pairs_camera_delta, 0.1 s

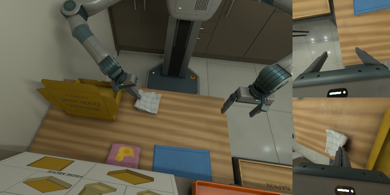R -45 -3 932, 46 52 72, -88 13 46, 2. L 425 69 786, -1 53 85, -99 -12 7, 120. Base. Camera 835, 1 -52 -85

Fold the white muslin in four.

R: position x=-19 y=+4 z=+11 rotation rx=+0.1 ry=+1.0 rz=-0.6 grip=-2 | L: position x=+0 y=+0 z=+0 rotation rx=+0.0 ry=-0.1 rz=+0.0 | base forward=+0 left=+0 turn_left=+0.0
